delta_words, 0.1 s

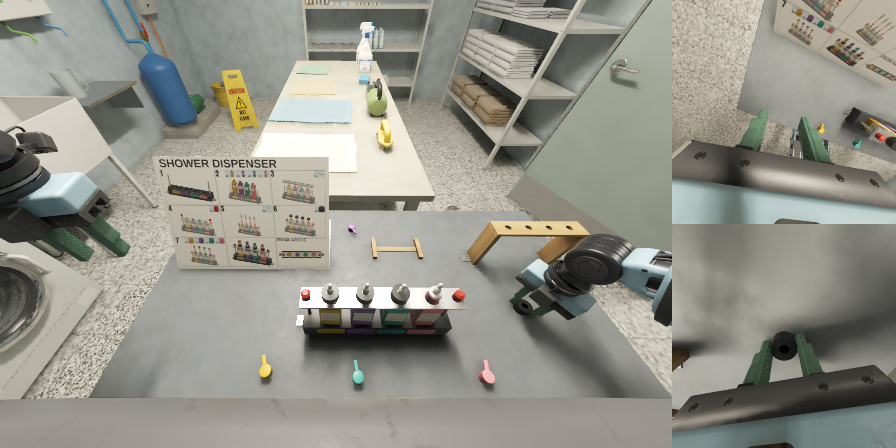R 458 538 216, 0 100 0, 51 0 -86, 33. L -358 280 199, 1 100 1, 99 -1 16, 42. Base. Head 0 48. Camera 1334, 0 74 67, 100 0 0

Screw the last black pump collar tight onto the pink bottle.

R left 3 up 15 near 1 ccw 3 close 32
